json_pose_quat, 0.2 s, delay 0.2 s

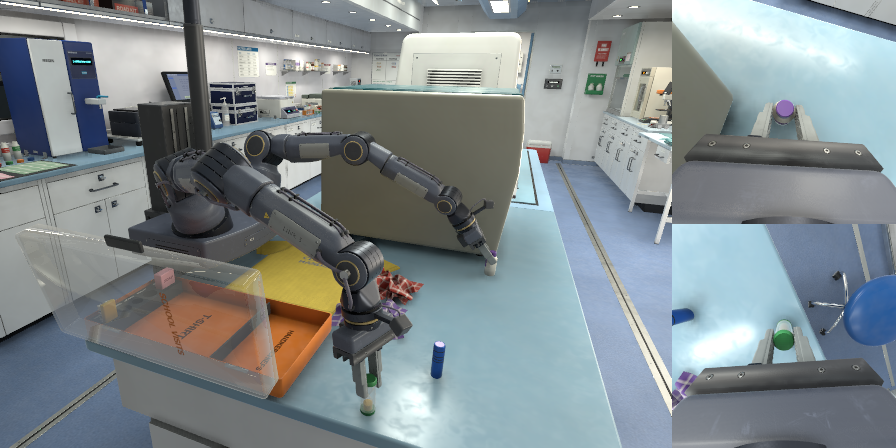R 653 -451 60, 15 -6 -99, -38 -93 0, 27. L 824 221 56, 63 14 -77, 21 -98 0, 31. Base. Camera 816 -1031 579, -35 87 -34, 93 37 2
{"right": {"position": [0.653, -0.451, 0.060], "rotation": [0.015, 0.978, -0.192, 0.078], "gripper": 0.027}, "left": {"position": [0.824, 0.221, 0.056], "rotation": [0.037, -0.935, -0.099, -0.339], "gripper": 0.031}, "base": [0.000, 0.000, 0.000]}

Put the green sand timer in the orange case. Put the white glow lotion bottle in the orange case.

{"right": {"position": [0.644, -0.446, 0.100], "rotation": [0.013, 0.976, -0.201, 0.080], "gripper": 0.023}, "left": {"position": [0.817, 0.218, 0.088], "rotation": [0.036, -0.935, -0.095, -0.338], "gripper": 0.027}}
